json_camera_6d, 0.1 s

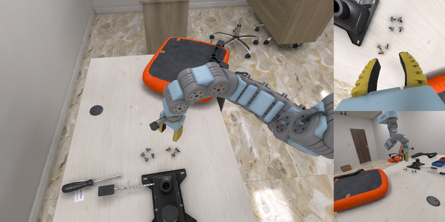R 10 92 841, -9 59 80, -80 -52 29, 51. Base. Camera 854, -2 -63 -78
{"arm": {"position": [0.010, 0.092, 0.841], "rotation": [-0.588, 0.616, -0.524, -0.804, -0.517, 0.295], "gripper": 0.051}, "base": [0.000, 0.000, 0.000]}

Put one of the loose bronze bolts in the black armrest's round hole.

{"arm": {"position": [0.018, 0.138, 0.836], "rotation": [-0.424, 0.705, -0.568, -0.905, -0.341, 0.252], "gripper": 0.050}, "base": [0.000, 0.000, 0.000]}
